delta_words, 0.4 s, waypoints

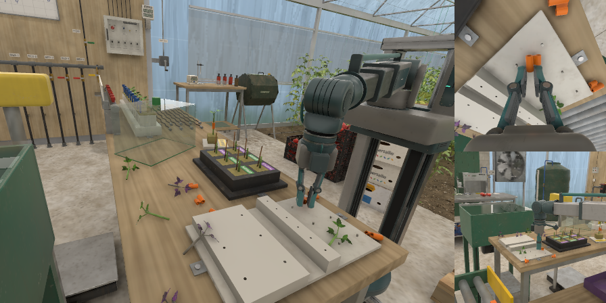R 198 274 457, 0 100 2, 99 0 -16, 11. Camera 1174, 2 35 94, 100 -7 0

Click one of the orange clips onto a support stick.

R left 30 up 40 away 90 tipnear 25 tipleft 5 close 2
